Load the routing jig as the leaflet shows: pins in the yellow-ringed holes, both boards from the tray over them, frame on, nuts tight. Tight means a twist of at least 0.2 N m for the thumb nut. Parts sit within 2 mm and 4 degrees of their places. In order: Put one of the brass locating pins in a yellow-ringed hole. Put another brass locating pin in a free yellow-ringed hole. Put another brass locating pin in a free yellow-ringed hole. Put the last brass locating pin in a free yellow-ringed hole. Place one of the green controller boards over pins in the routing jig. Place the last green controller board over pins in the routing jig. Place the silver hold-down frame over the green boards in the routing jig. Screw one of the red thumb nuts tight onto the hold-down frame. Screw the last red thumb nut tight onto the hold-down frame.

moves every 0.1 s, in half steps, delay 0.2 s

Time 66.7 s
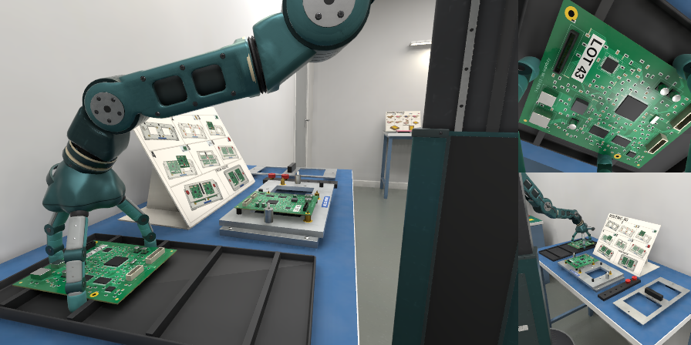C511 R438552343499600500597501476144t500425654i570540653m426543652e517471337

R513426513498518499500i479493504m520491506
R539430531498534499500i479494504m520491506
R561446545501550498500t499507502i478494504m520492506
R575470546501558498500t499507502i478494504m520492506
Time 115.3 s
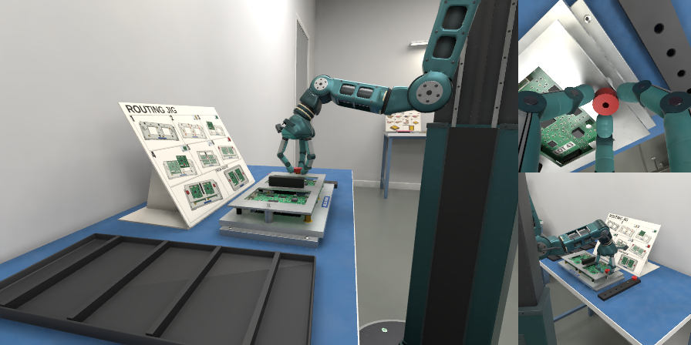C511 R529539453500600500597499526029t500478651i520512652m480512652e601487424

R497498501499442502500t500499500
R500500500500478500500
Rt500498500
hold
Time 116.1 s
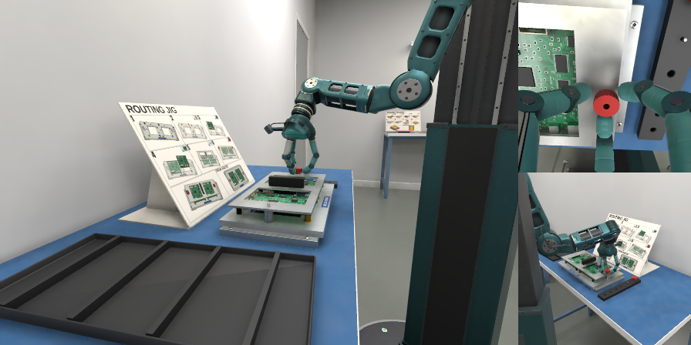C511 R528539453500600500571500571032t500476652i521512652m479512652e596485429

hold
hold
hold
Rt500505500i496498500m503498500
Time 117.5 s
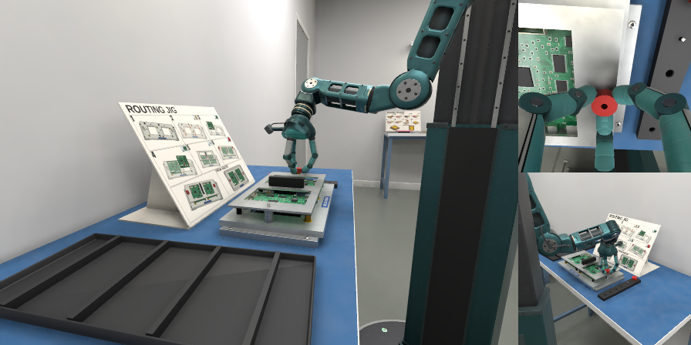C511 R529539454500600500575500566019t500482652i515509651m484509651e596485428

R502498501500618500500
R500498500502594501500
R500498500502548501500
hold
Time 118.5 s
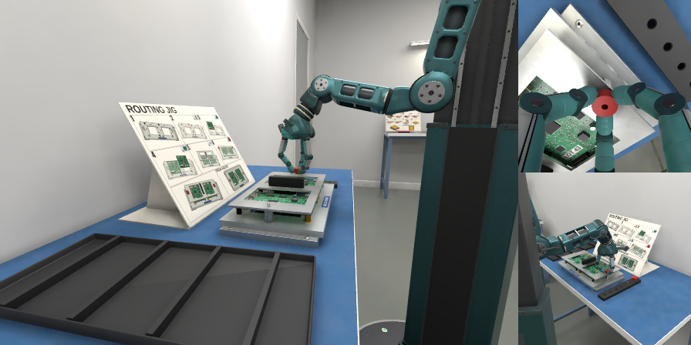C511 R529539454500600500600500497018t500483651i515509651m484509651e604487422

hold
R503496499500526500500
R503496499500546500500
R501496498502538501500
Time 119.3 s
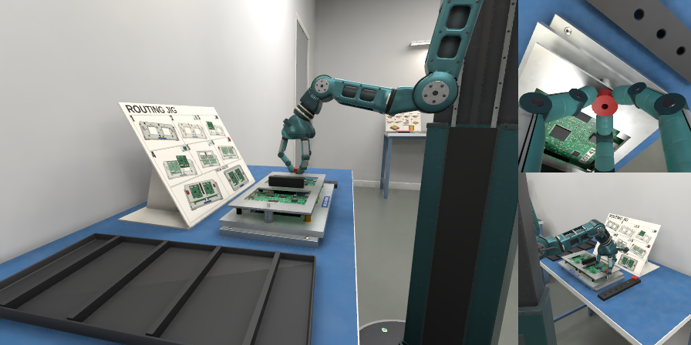C511 R529538454500600501597500477019t500483651i515509651m484509651e605487421

Rt500499500i499500500m501500500
Ri501500500m499500500
R502498501t500499500i501500500m499501500
R502500501500504500500t500499499i501500499m499501499
Rt500498499i501501499m498501499
Rt500494500i506503500m495503500
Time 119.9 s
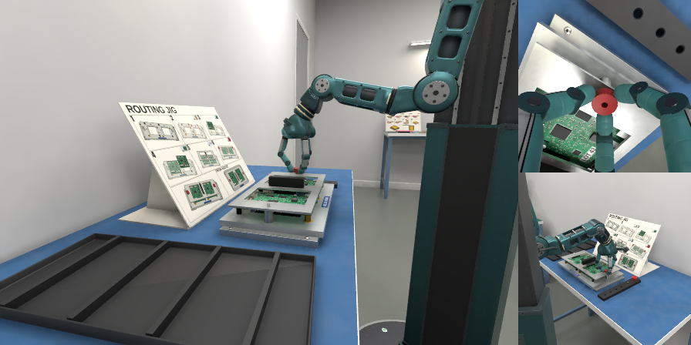C511 R529538454500600500597500475024t500480652i518510652m482510652e605487421

Rt500493501m495503501
Rt500496501
hold
R500490500
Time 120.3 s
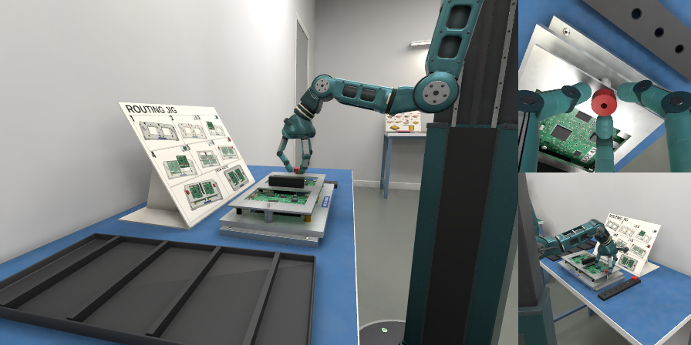C511 R529538454500600501597500474034t500474652i522512652m478512652e605487420

R500474500
R489464517500492500500
R471468548498480499500
R450478577498466499500t500499500
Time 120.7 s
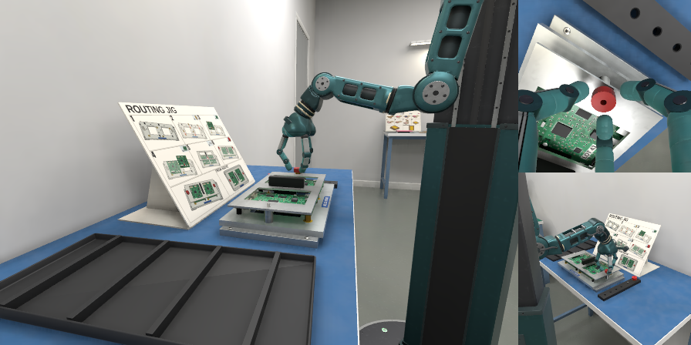C511 R529535454500600501597500475037t500473652i523513652m477513652e604487421

R438490596500456500500
R436504599500452500500
R444518590500454500500
R458530568501462503500
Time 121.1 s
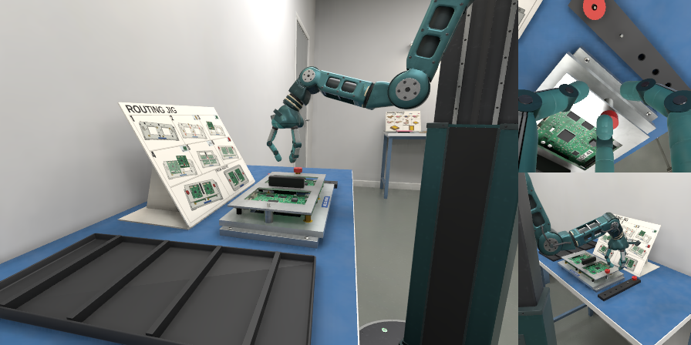C511 R520531467500600500600500496037t500473652i523513652m477513652e592484431

R475542541501470503500
R489544521502480501500
R496538507
R499526502
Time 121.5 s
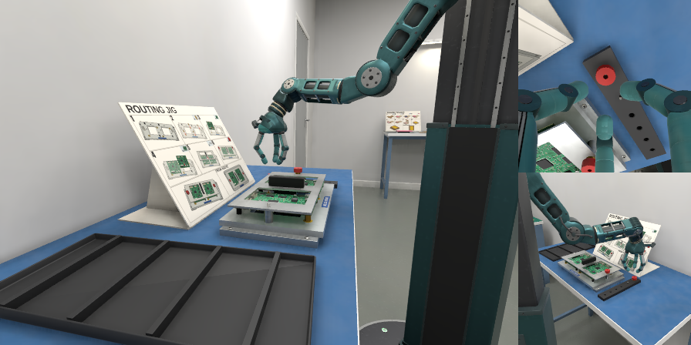C511 R510538482500600500597500526038t500472652i523513652m477513652e578473446

hold
R500504500500500500500
hold
hold
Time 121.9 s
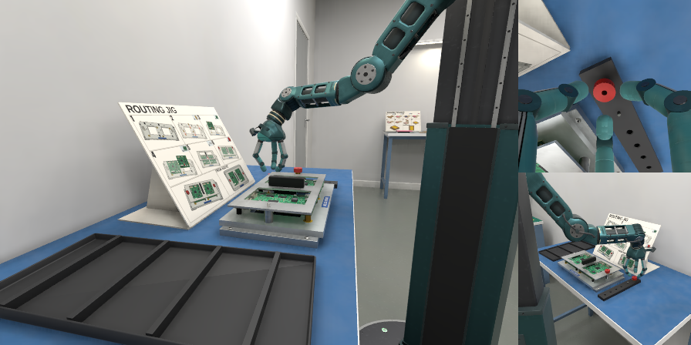C511 R510543483500600500596500527038t500472652i523513652m477513652e577473447

hold
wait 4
R500514500
R500526500
R500530500
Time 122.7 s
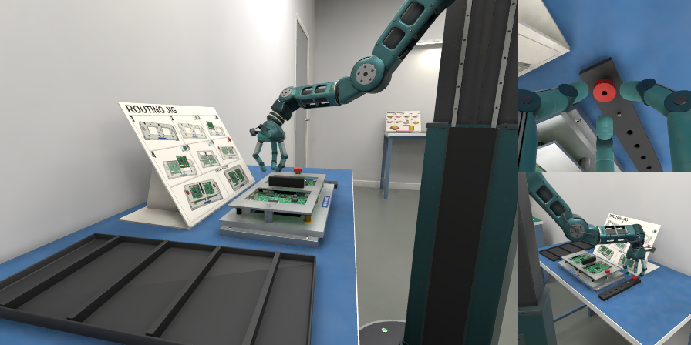C511 R510543483500600500596500528038t500472652i523513652m477513652e577473447

R498524499
R500514500
hold
hold
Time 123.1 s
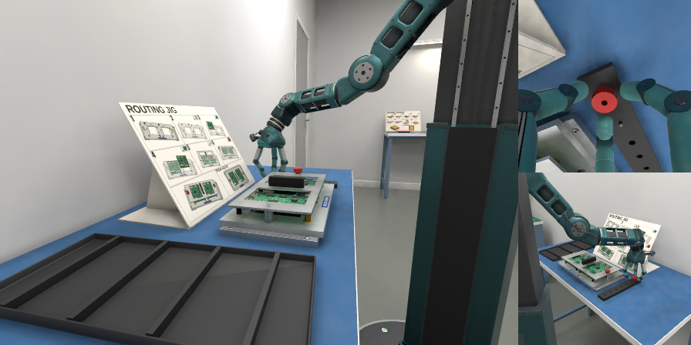C511 R510549483500600500596500527038t500472652i523513652m477513652e576471448

R501500498
Rt500502500i498499500m502499500
Rt500505500i496498500m504498500
hold
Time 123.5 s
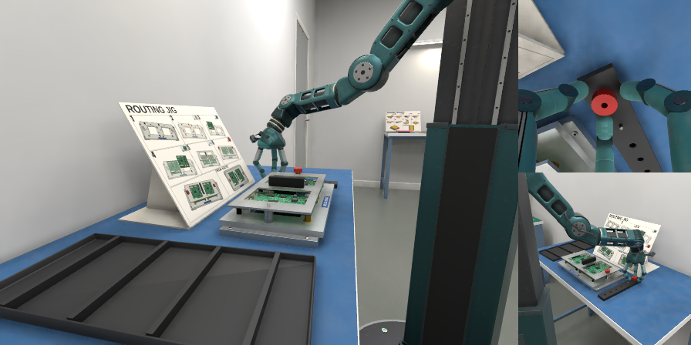C511 R510549483500600500596500528037t500473652i523513652m477513652e576472448

Rt500505500i496498500m504498500
Rt500505500i496498500m504498500
Rt500505500i496498500m504498500
Rt500505500i496498500m504498500
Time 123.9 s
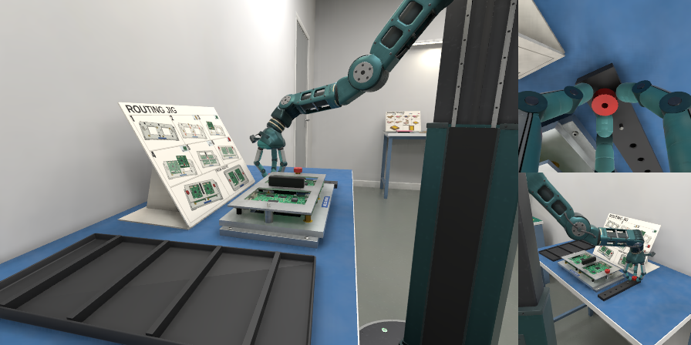C511 R510549483500600500596500528026t500479652i519511652m482511652e576472448

Rt500501500i499500500m501499500
Rt500507496i490494495m510494495
Rt500514492i482489489m518489489
R500498500t500519489i476486484m524486484
R500480500500498500500i477487485m523487485
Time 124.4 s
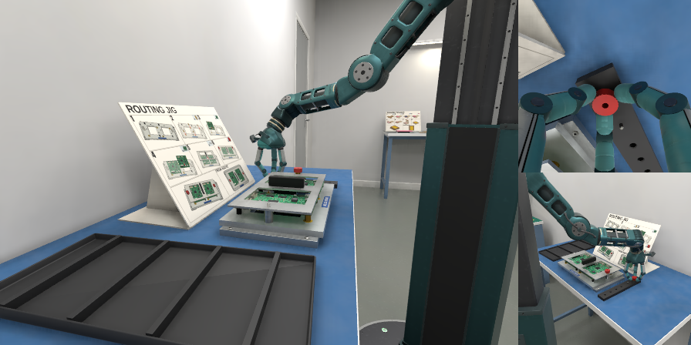C511 R510549483500600500596500528021t500482652i517510652m484509652e576472448

R498458499499496502500t500517491
R499430490500492500500i478487486
R500412474500484500500
R498420438501468498500
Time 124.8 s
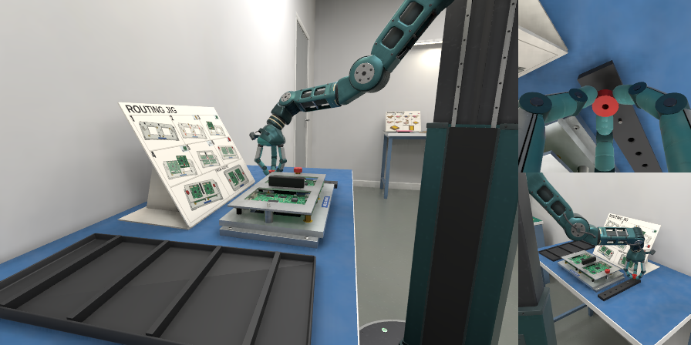C511 R510543483500600500596500529019t500483651i516509651m484509652e577473446

R496440408501454498500
R496468392501442498500
R495488394498436499500
R495500398498434499500
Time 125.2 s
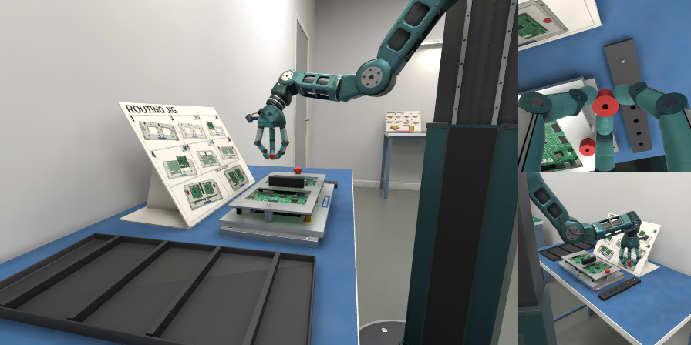C511 R510528469500600501585500552019t500483651i516509651m484509652e579477439

R492502406498434499500
R492502406498434499500
R492502406498436499500
R492502403498436499500
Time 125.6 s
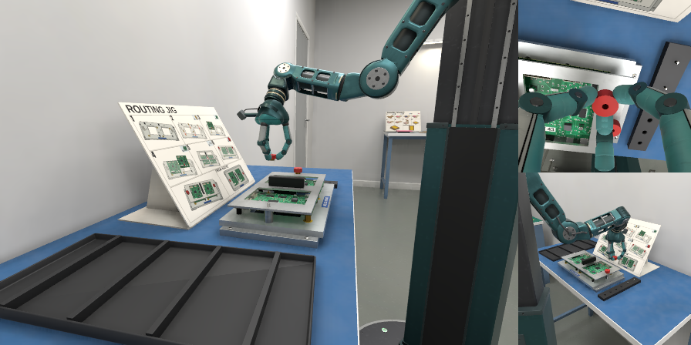C511 R508528449500600501552499585019t500483651i516509651m484509652e576477433

R489500404498436499500
R488500401498434499500
R489500397498434499500
R486500393498436499500
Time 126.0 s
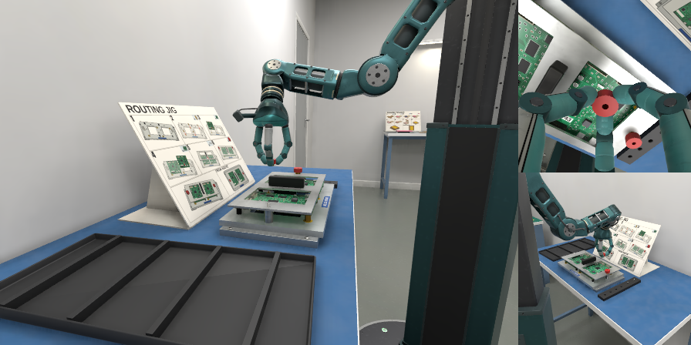C511 R507528429499600501508499600019t500483651i516509651m484509652e571475427

R487500391498436499500
R486500390499436502500
R486500393499436502500
R489500399499438497500
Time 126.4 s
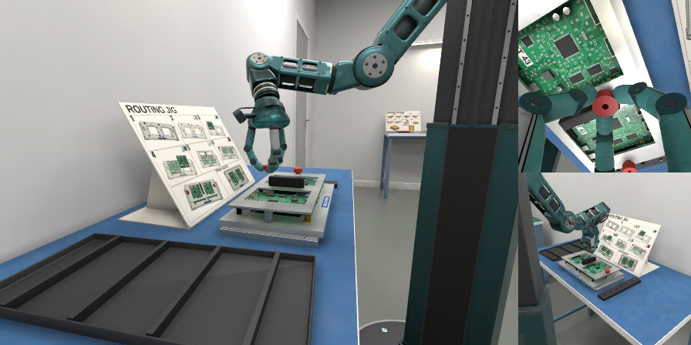C511 R504528406500600500462500592019t500483651i516509651m484509652e562470417

R494504407500442496500
R499512417499454497500
R503520431498466499500
R506526457497480501500
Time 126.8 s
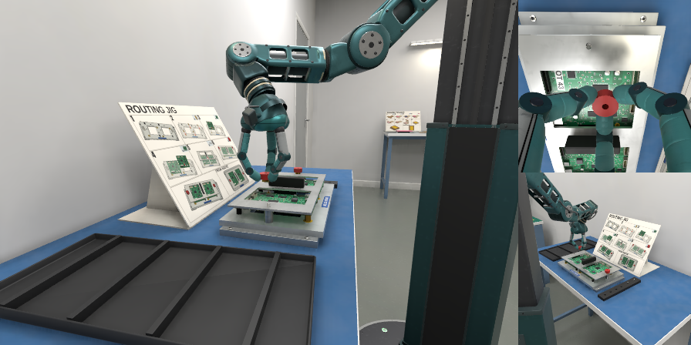C511 R502529386501600501427500568019t500483651i516509651m484509652e553460406

R504528479498490503500
R504520493
hold
hold
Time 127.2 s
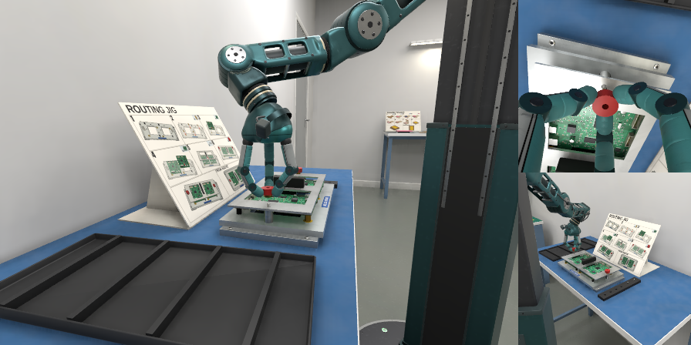C511 R503535378500600500418500558019t500483651i516509651m484509652e550457401

hold
R499504502500502500500
R499510502500504500500
R500510500
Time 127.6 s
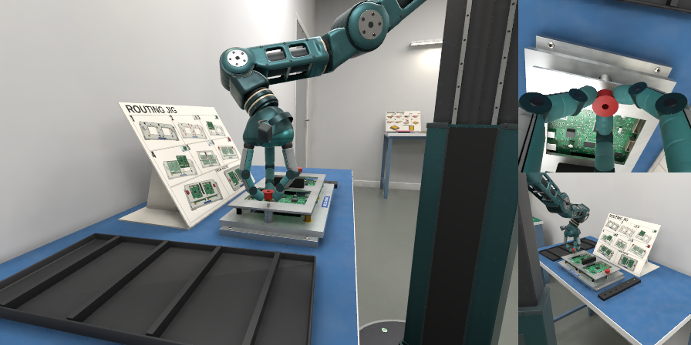C511 R503535378500600500419500558019t500483651i516509651m484509652e550457402

R500508500
R498506499
R500506500500506500500
R498502499500540500500
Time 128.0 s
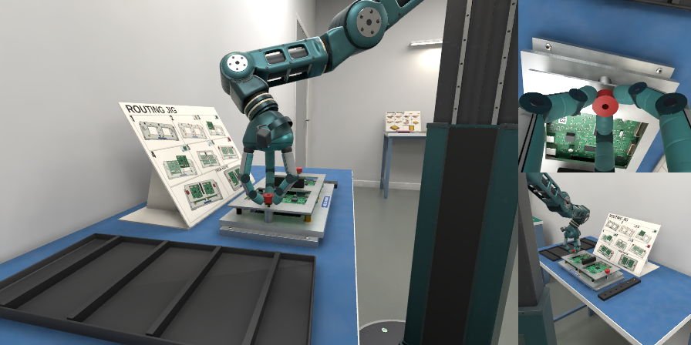C511 R503537378500600500419500559019t500483651i516509651m484509652e549456401

R498500499500576500500
R498500499500598500500
R497500501500608500500
R497500501499612502500
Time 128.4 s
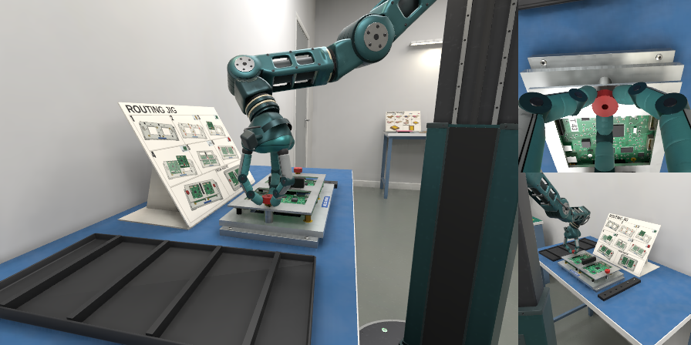C511 R503538378500600500453500588019t500482651i516509651m484509652e558466405

R497500501499614502500
R497500501499614502500
R497500501502614501500
R497500501502612501500
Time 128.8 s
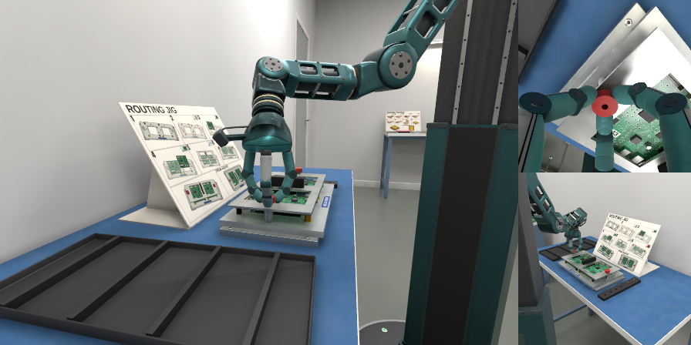C511 R503538378501600500531500595019t500482651i516509651m484509652e573477407

R499500502499608502500
R497500501499580502500
R497500501499540502500
Rt500514493i481489489m520489488
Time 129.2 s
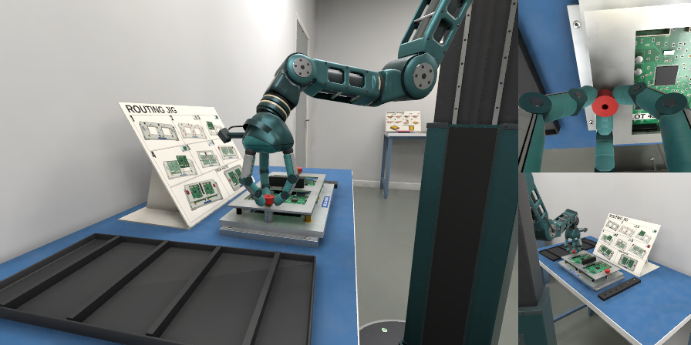C511 R503538378500600500586500551019t500483651i516509651m484509652e581481406

Rt500516492i479488487m522488486
hold
Rt500508497i489494495m511494495
Rt500499500i500500501m501500500
Rt500499500i501500500m499500500
Rt500498500i501501500m499500500
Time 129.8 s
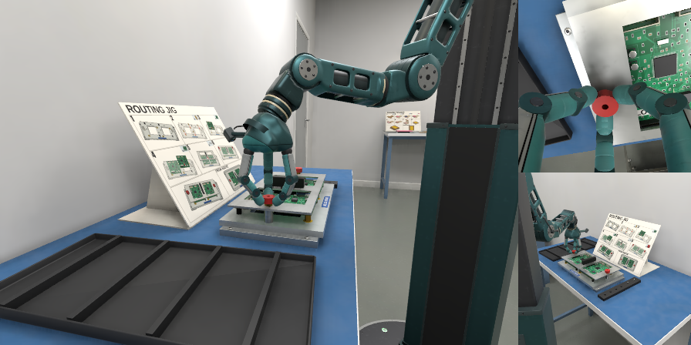C511 R503538378500600499589501546020t500482652i516509652m484509652e582481406

Rt500498499i501501499m499500499
Rt500498500i502501499
Rm500500499
hold
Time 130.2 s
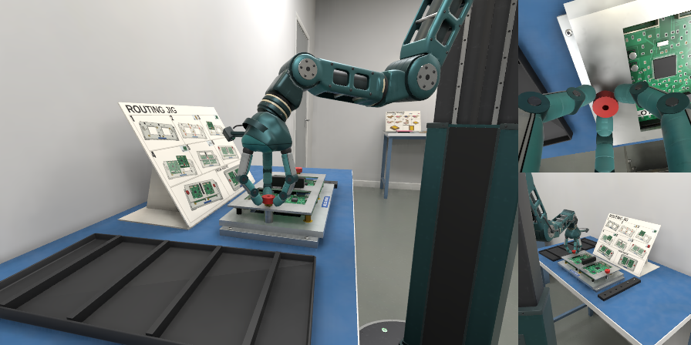C511 R503537378500600500589501546026t500480651i518510652m481511652e582481406

R517500492501498498500
R540498478501494498500
R535500489500490500500t500499500
R507500519500490500500i499499500
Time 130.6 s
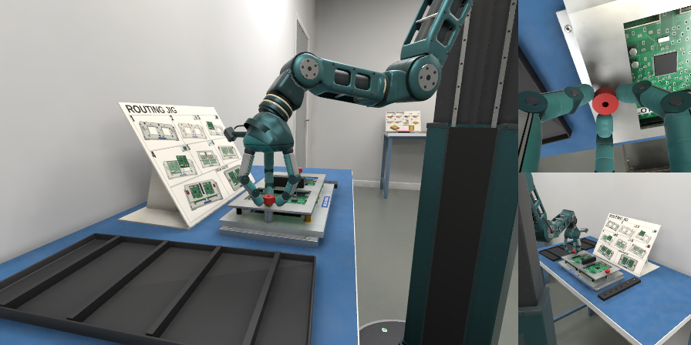C511 R506537376500600500588500548029t500478652i520512652m481511652e584482405

R479500546500490500500m499500501
R464500558502488501500m499500500
R465502537501490498500t500507498
R471500494501490498500t500508498
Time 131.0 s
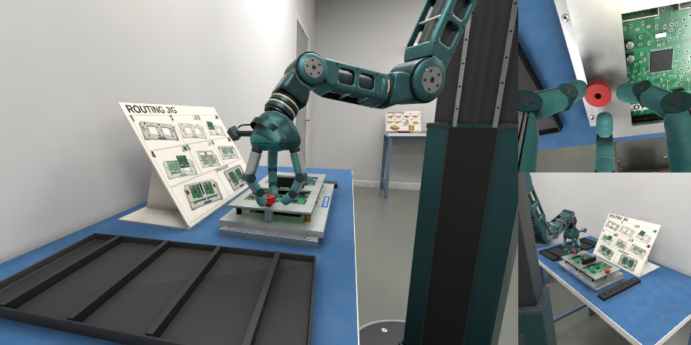C511 R504537381499600500583500555032t500472653i519511652m480512652e583482408

R474498458500490500500t500501499i501500500
R474498439499488502500t500499500
R489498449501490503500m506496499
R521502478501490503500m507496498
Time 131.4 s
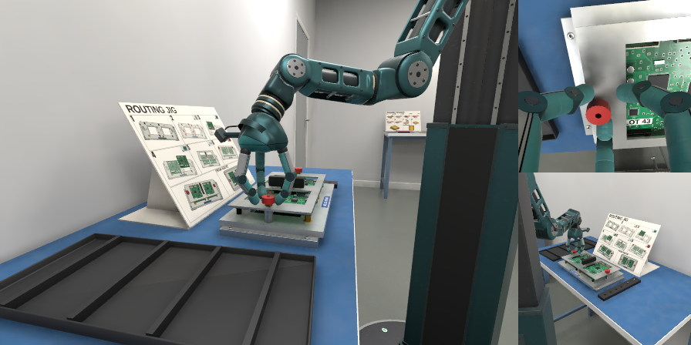C511 R501537379501600500580499561033t500478651i520511652m474515654e578479406

R551502505500490500500t500499501i501500501m502499500
R566502515498488499500
R550502522498488496500i494497499
R504500531498490499500i493496498
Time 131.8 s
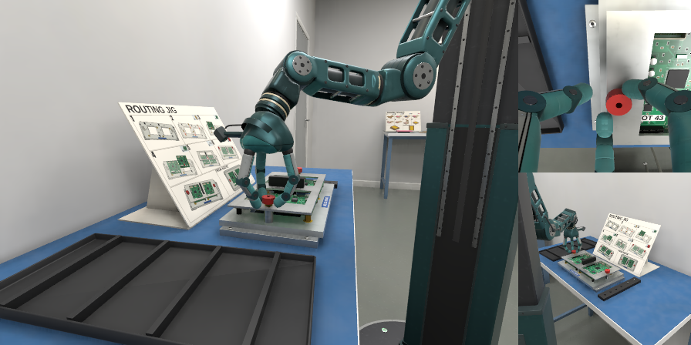C511 R506538376500600501574500568034t500477652i526515654m480512652e583481406

R467500538500490500500i498499499m499500500
R449504544502490501500t500502499
R453504530503490499500t500506498
R472502492501490498500t500507498
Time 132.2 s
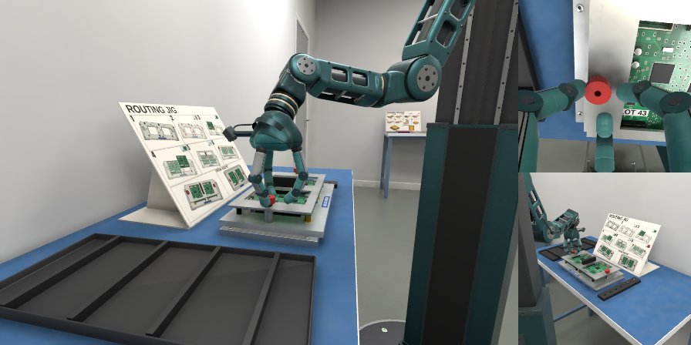C511 R504537381499600500568501574033t500472654i520511652m479512652e580480408

R488496455500488500500t500501499
R492496434499488502500i501500500
R503498446499490502500t500499500m506496498
R525502482500490500500m507496498
